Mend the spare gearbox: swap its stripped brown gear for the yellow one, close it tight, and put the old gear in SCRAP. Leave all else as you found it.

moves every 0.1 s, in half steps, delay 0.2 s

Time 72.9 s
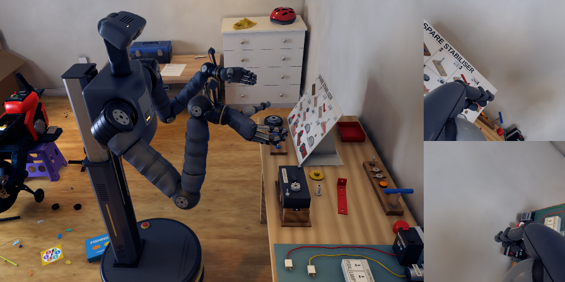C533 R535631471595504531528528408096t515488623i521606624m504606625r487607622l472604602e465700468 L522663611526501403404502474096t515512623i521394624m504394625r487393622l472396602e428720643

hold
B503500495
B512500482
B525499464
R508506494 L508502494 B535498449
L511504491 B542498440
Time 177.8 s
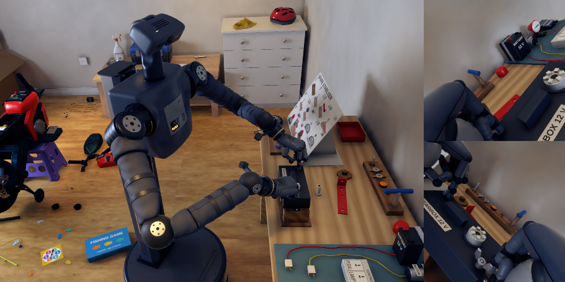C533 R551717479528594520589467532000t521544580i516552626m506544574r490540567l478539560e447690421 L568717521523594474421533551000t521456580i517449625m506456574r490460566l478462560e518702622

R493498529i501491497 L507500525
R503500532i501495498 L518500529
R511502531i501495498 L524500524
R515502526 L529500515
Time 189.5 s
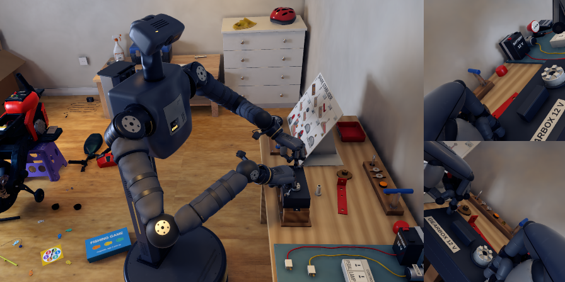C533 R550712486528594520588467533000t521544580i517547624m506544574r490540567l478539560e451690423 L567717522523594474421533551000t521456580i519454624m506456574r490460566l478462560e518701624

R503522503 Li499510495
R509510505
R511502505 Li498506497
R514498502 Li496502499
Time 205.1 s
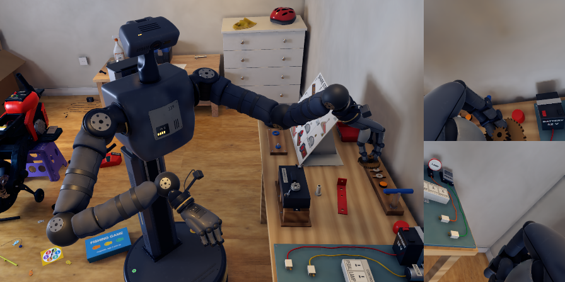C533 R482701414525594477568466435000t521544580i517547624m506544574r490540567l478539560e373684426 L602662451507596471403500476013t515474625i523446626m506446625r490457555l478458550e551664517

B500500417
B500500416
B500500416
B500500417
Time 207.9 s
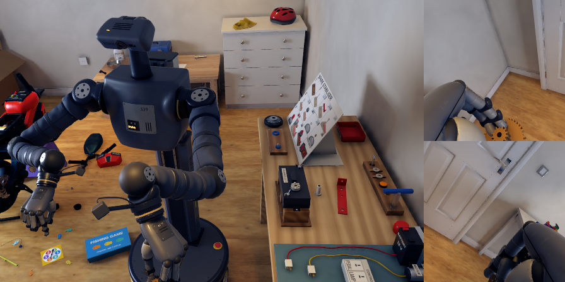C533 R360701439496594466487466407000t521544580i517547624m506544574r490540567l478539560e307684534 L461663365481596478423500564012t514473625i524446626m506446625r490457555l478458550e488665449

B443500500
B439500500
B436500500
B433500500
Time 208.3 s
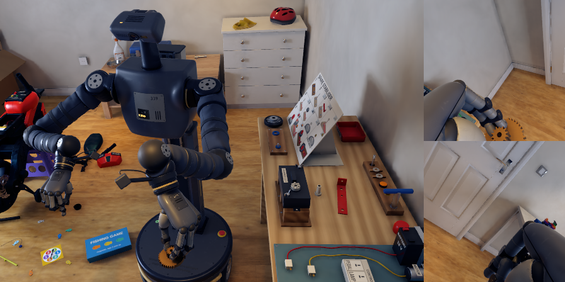C533 R367701462496594466487466407000t521544580i517547624m506544574r490540567l478539560e314684557 L468663388481596478423500564012t514473625i524446626m506446625r490457555l478458550e495665473

B430500500
B429500500
Lt502488497 B428500500
B427500500
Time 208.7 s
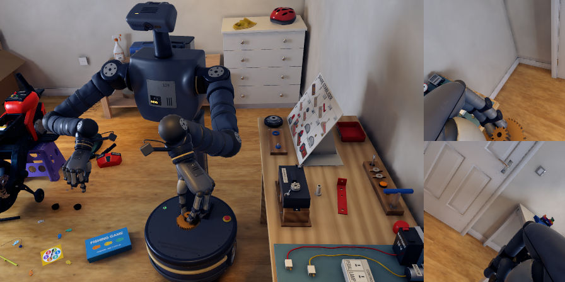C533 R375701490496594466487466407000t521544580i517547624m506544574r490540567l478539560e323684586 L476663417481596478423500564012t514473625i524446626m506446625r490457555l478458550e504665502

B427500500
B428500500
B430500500
B432500500
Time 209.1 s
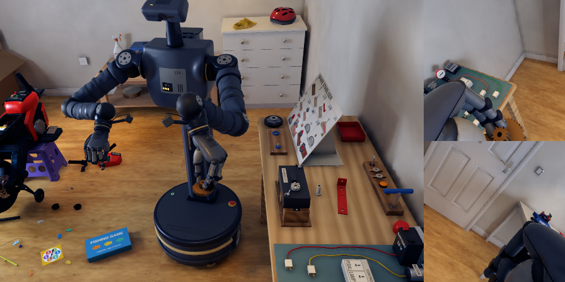C533 R385701521496594466487466407000t521544580i517547624m506544574r490540567l478539560e332684616 L485662447481596478423500564012t515473625i524446626m506446625r490457555l478458550e513665532

B434500500
B437500500
B441500500
B445500500
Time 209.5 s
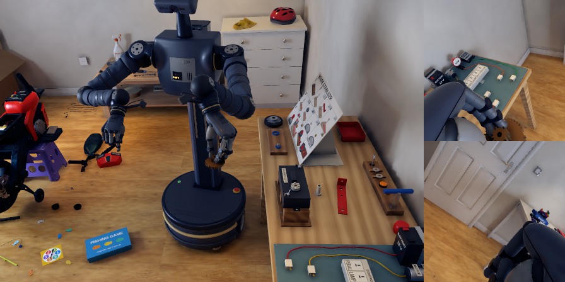C533 R393701549496594466487466407000t521544580i517547624m506544574r490540567l478539560e340684644 L494662476481596478423500564012t515473625i524446626m506446625r490457555l478458550e521665560

B449500500
B455500499
B461500499
B466500500
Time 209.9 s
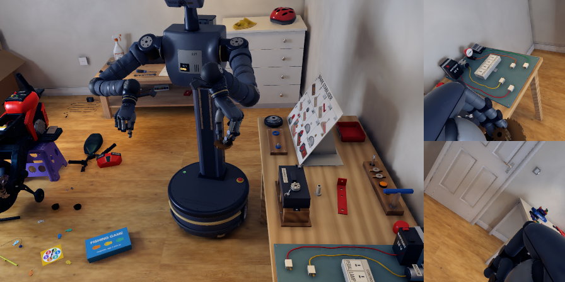C533 R400701572496594466487466407000t521544580i517547624m506544574r490540567l478539560e346684666 L500662498481596477423500564012t515473625i524446626m506446625r490457555l478458550e527665581

B472500500
B479500500
B486500500
B492500500
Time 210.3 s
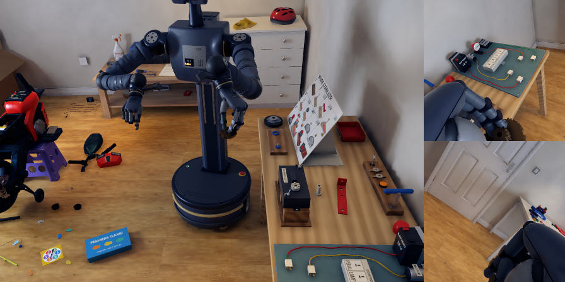C533 R403701586496594466487466407000t521544580i517547624m506544574r490540567l478539560e350684678 L504662512481596477424500564012t515473625i524446626m506446625r490457555l478458550e531665593

B497500502
B500500509
B501500521
L504500499 B500500534
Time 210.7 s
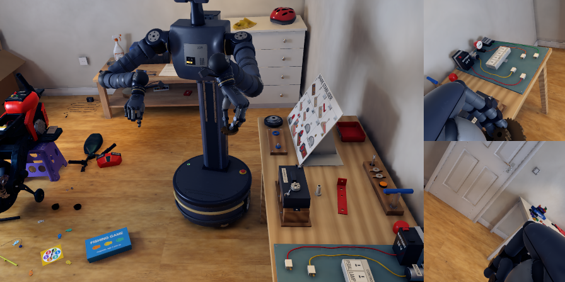C533 R405701588496594466488466407000t521544580i517547624m506544574r490540567l478539560e351684678 L506662514481596477423500564012t515473625i524446626m506446625r490457555l478458550e533665596

R504498499 B500500545
R506498500 B500500554
L504500501 B500500562
B500500569
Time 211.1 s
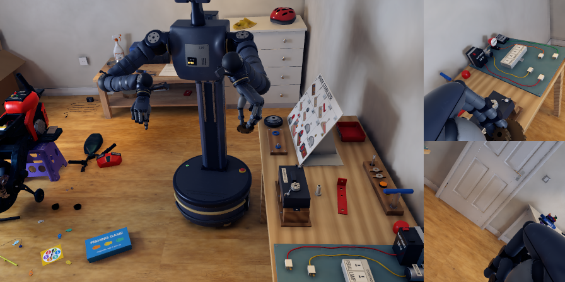C533 R419701580500594466498466406000t521544580i517547624m506544574r490540567l478539560e356684662 L527662519484596476417500555012t515473625i524446626m506446625r490457555l478458550e547665604

B500500574
L501498502 B500500577
Lt500489497 B500500578
L501498502 B500500577
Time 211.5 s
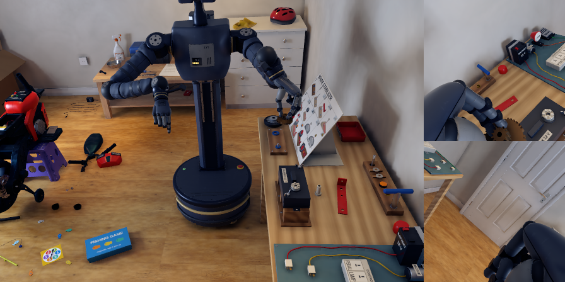C533 R447701571507594467518466408000t521544580i517547624m506544574r490540567l478539560e369684636 L567662533489596473407500536012t515473625i524446626m506446625r490457555l478458550e568665621

B500500574
B500500569
L498500499 B500501563
B500501555
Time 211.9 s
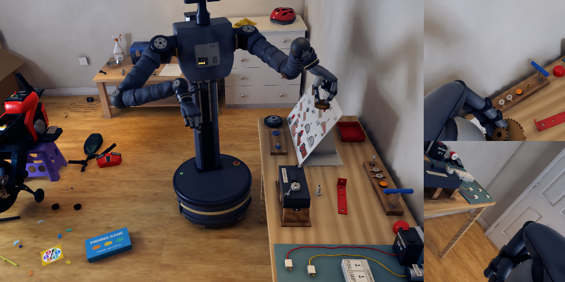C533 R480701567514594469539466414000t521544580i517547624m506544574r490540567l478539560e388684614 L605662559496596471401500514012t515473624i524446626m506446625r490457555l478458550e585665644

B500501545
L496498499 B500501534
B500501523
R496500499 L497498497 B500501511
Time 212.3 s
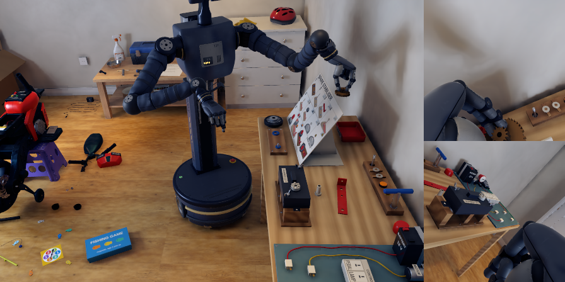C533 R502701570519594472551466421000t521544580i517547624m506544574r490540567l478539560e402684602 L626662581500596470400500498012t515473624i524446626m506446625r490457555l478458550e593665660

L497500497
R496500499
hold
R499500502
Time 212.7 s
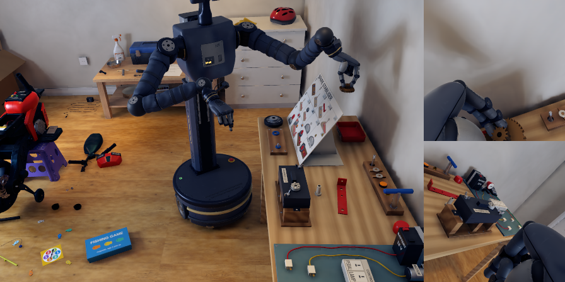C533 R506701570520594472554466423000t521544580i517547624m506544574r490540567l478539560e404684601 L630662585501596471400500495012t515473624i524446626m506446625r490457555l478458550e594665662

hold
hold
hold
L514512521500508500500 B500500500
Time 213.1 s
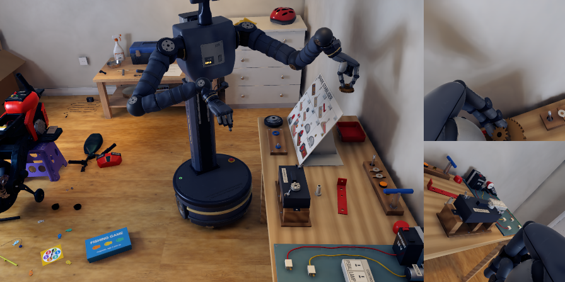C533 R505701570520594472554466423000t521544580i517547624m506544574r490540567l478539560e403684601 L630663584501596471400500495012t515473624i524446626m506446625r490457555l478458550e594665662

L530526545500516500500
L545538564500524500500
L551544572500530500500
L548546569500534500500
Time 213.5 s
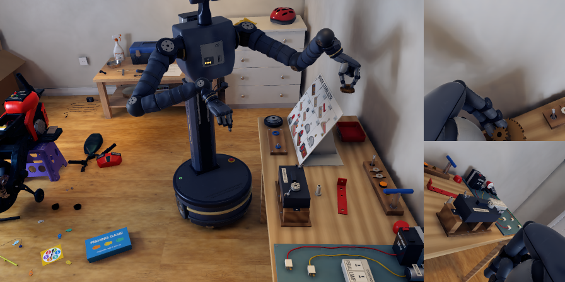C533 R505701570520594472554466423000t521544580i517547624m506544574r490540567l478539560e403684601 L635667592498596471400500506012t515474624i524446626m506446625r490457555l478458550e599671671

L542544561500536500500t502487497i499507497m500507496
L536544553500536500500t502486497i498508497m500508496
L535546550499534502500t502484496i498508497
L532550545499534502500t501486497i498507498
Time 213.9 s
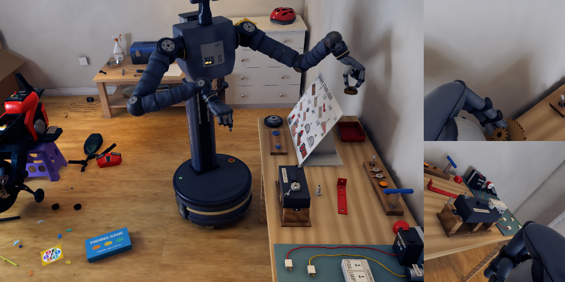C533 R505701570520594472554466423000t521544580i517547624m506544574r490540567l478539560e403684601 L644677606491596472405500532012t515474624i524446626m506447625r490457555l478458550e605680689

L529552540500536500500t501488498i499506498m499506497
L526558537500536500500t501487497i499507497m499507496
L524562532500534500500t501488498i499506498m499506497
L519566527500534500500t501487497i498506498m499507497
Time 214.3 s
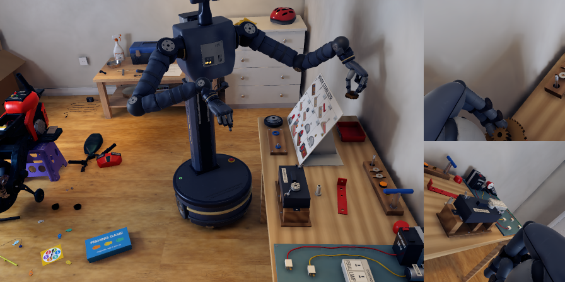C533 R505701570520594472554466423000t521544580i517547624m506544574r490540567l478539560e403684601 L651689615483596476417500556012t515474625i524446626m506447625r490457555l478458550e607684702

L516572522500536500500t502485496i498507497m499508496
L515580519500536500500t502484496i498508497
L512584514500534500500
L508590509501532498500
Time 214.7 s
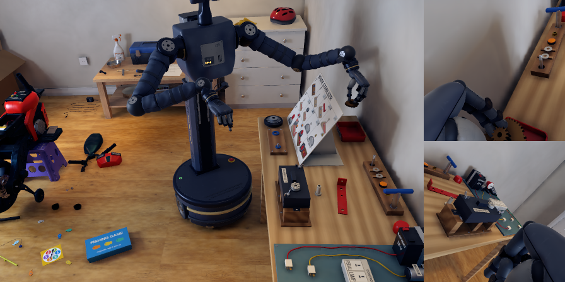C533 R505701570520594472554466423000t521544580i517547624m506544574r490540567l478539560e403684601 L654705621477596481435499576012t515473625i524446626m506447625r490457555l478458550e606688709

L505592506501530498500
L501582502500524500500
L499566502498514499500
L500538500499506498500
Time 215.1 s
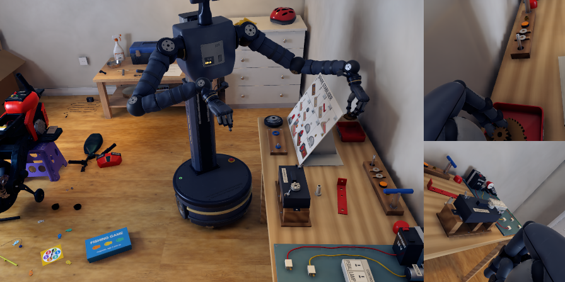C533 R505701570520594472554466423000t521544580i517547624m506544574r490540567l478539560e403684601 L655724622474596487453499588012t515473625i525446626m506447625r490457555l478458550e604691707

Lt501487497m500507497
L500498500500500500500t501489497i498506497m500506497
hold
hold
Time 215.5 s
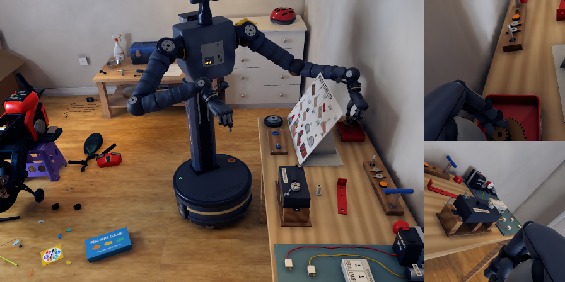C533 R505701570520594472554466423000t521544580i517547624m506544574r490540567l478539560e403684601 L655729622474596487456500590012t515474625i525446626m506447625r490457555l478458550e603692706

Li498506498m500505497
L500502500501500498500
L500512500504500493500
L501524498506500487500
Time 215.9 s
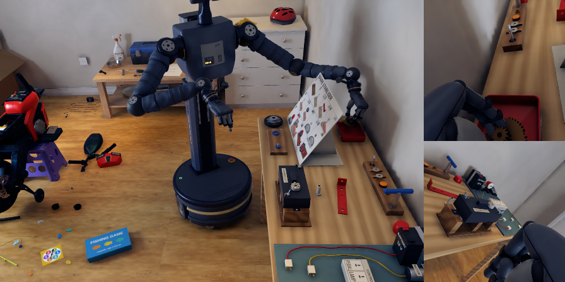C533 R505701570520594472554466423000t521544580i517547624m506544574r490540567l478539560e403684601 L656729622474596487455500589012t515474625i524446626m506447625r490457555l478458550e603692706

L501534498
L500536500501500496500
L499534502
L500530500
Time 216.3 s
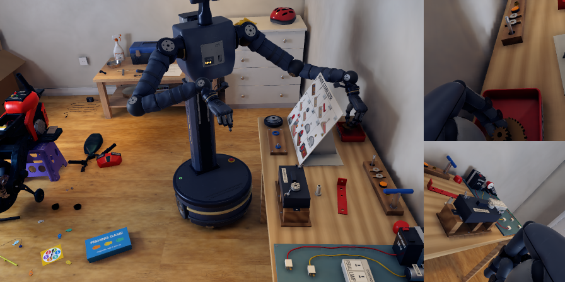C533 R505701570520594472554466423000t521544580i517547624m506544574r490540567l478539560e403684601 L656736622480597490456500590012t515474625i524446626m506447625r490457555l478458550e602694706

L500524500
L500516500
L500508500
hold
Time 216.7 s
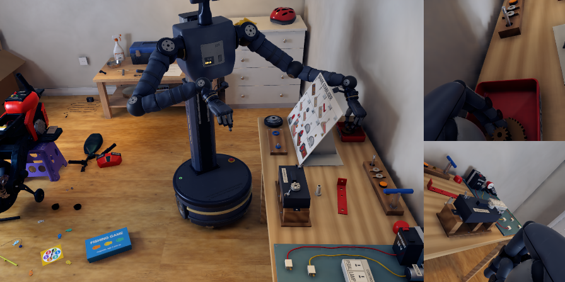C533 R505701570520594472554466423000t521544580i517547624m506544574r490540567l478539560e403684601 L656741622480597490456501590012t515474625i524446626m506447625r490457555l478458550e601695705

L499502502
hold
Lt501491498i499505498m499504498
L500500500t500497499i500502499m500501499
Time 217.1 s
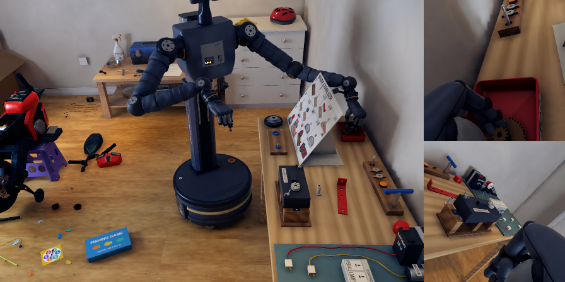C533 R505701570520594472554466423000t521544580i517547624m506544574r490540567l478539560e403684601 L656741622480597489455501590012t515474625i524446626m506447625r490457555l478458550e601695706

Lt500501500i500499500m500499500
L500498500t500502500i500498500m500498500
L500494500t500503500i500496500m500496500
L500484500t500504500i500496500m500495500
